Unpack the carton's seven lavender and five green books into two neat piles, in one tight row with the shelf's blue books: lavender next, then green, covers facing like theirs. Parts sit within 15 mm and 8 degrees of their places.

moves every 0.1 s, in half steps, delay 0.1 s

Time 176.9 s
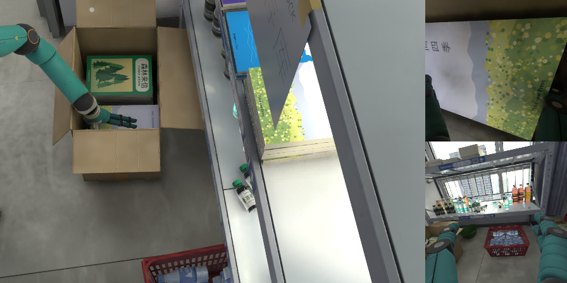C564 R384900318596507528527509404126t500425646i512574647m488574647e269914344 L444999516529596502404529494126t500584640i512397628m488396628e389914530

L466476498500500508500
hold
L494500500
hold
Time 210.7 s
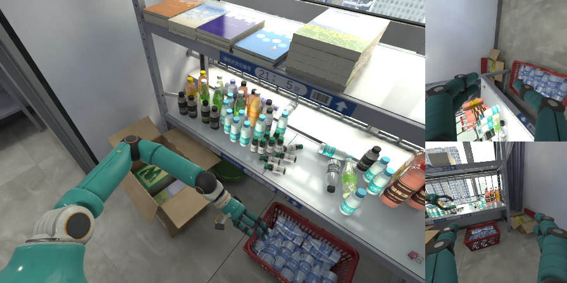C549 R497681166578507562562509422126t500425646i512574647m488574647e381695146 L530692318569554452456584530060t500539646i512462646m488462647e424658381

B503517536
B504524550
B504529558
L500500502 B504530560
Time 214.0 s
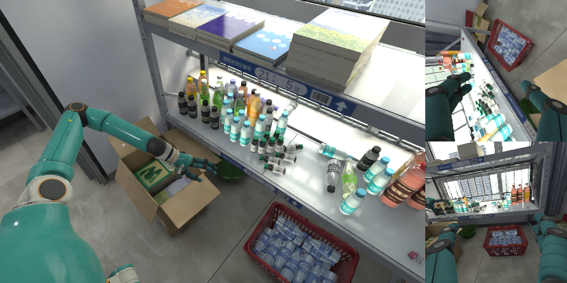C549 R509681219557507582581509443126t500425646i512574647m488574647e404695167 L486701380577563489438578509095t500557646i512444647m488445647e374639405

L436550535501470518500t500510499i500489499
L436550535501470518500t500505500
L436550533499470518500i500497500m500498500
L438550533499470518500t500501500
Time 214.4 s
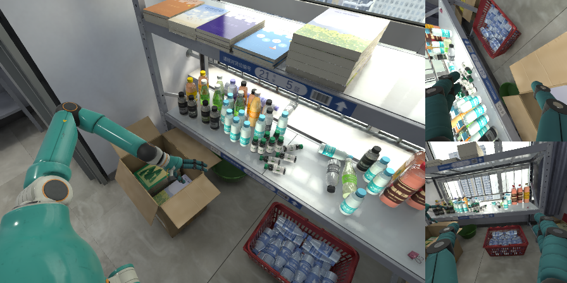C549 R509681219557507582581509443126t500425646i512574647m488574647e404695167 L470714389567574507426567491126t500572646i512429646m488429646e366638404

L438550535499472518500
L438550535497472518500
L436550535495470518500
L436550535493470516500
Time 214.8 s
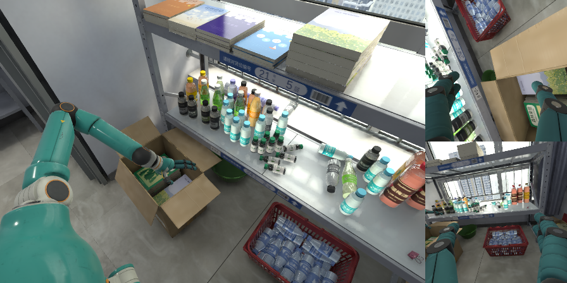C549 R509681219557507582581509443126t500425646i512574647m488574647e404695167 L458725396555582517422557475126t500572646i512429647m488429646e364638403

L436552535493472516500
L438552535493472516500
L438550535491470516500
L438552533491472516500
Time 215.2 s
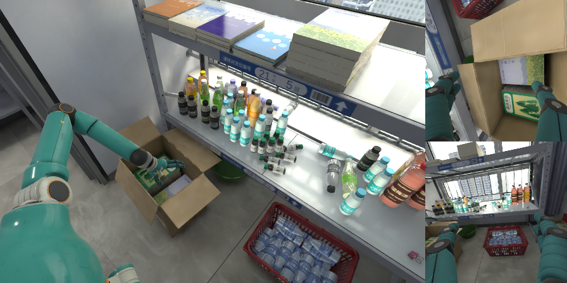C549 R509681219557507582581509442126t500425646i512574647m488574647e404695167 L443736404540589522423546455126t500572646i512429647m488429646e362638403

L442554533491474514500
L451560528491478512500
L465568522493484510500
L481580511494490506500e516552503
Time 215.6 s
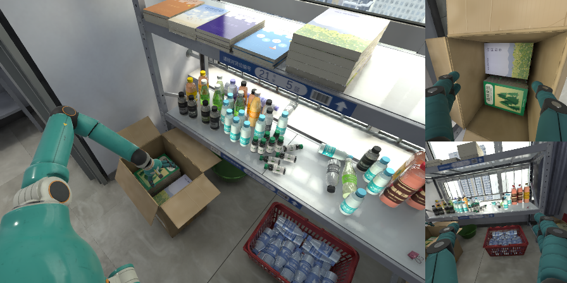C549 R509681219557507582581509442126t500425646i512574647m488574647e404695167 L431749411526594522429534438126t500572646i512429647m488429646e361641403

L492586506498496504500e524560503
L500588504498500502500
L502592500498500502500
L500592500498500504500
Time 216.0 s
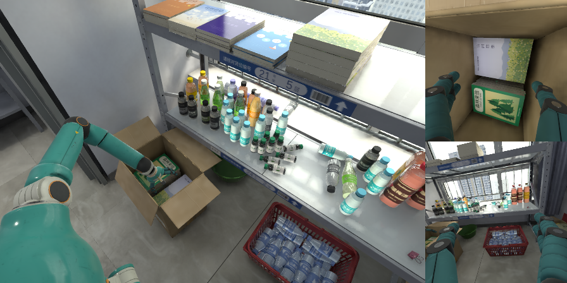C549 R509681219557507582581509442126t500425646i512574647m488574647e404695167 L429769412522595520430530435126t500572645i512429647m488429646e366654403

L502592500
L502590502498500502500
L502590502
L502582502500500502500
